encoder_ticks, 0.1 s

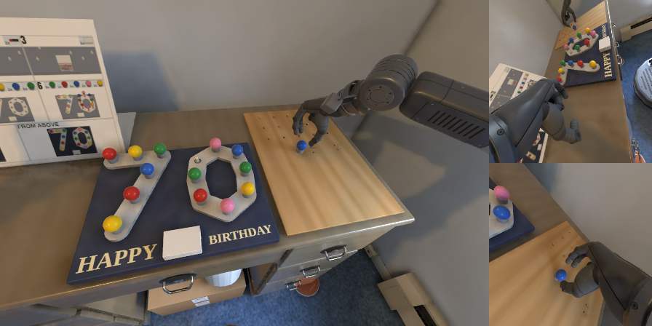R joints 125 69 -103 106 82 -58 27, 575 -312 65, 0 0 -100, 97 25 0, 37, tips 15 21 125, 24 73 126, 6 73 125, -10 40 66, -21 39 59. L joints 99 82 -55 108 118 -85 -31, 440 342 153, 0 0 -100, -47 88 0, 32, tips 16 -15 108, 16 -79 109, 6 -44 74, -10 -40 66, -21 -39 59. Torso joints 110. Base. Head -15 33. Camera 224 -23 411, 62 -22 -75, -25 -97 8
3469,2828,877,3259,2979,1385,2355,37,15,21,125,24,73,126,6,73,125,-10,40,66,-21,39,59,3172,2985,1426,3272,3393,1081,1692,32,16,-15,108,16,-79,109,6,-44,74,-10,-40,66,-21,-39,59,110,0,0,2048,1876,2419

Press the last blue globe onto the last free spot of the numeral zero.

3465,2829,876,3262,2971,1390,2360,37,16,21,125,24,73,126,6,74,125,-10,41,66,-21,39,60,3172,2985,1426,3272,3393,1081,1692,32,16,-14,109,16,-80,109,6,-44,74,-10,-40,66,-21,-39,59,110,0,0,2048,1877,2418
